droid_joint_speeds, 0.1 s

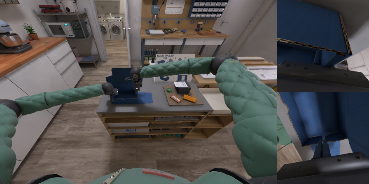R joints 88 28 -105 103 -97 74 -14, 725 -2 838, 2 1 -100, 100 1 2, 4. L joints 63 51 -86 113 38 -69 70, 762 218 780, 51 0 -86, 1 100 0, 9. Torso joints 667. Base. Camera 140 -1 1429, 71 -2 -71, -3 -100 0

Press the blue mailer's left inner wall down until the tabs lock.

[-0.01, 0.43, 0.00, 0.33, -0.11, -0.42, -1.21, 1.00, -0.03, -0.02, -0.01, -0.03, -0.04, 0.02, 0.02, 0.94, 0.031, 0.000, 0.000, 0.00]
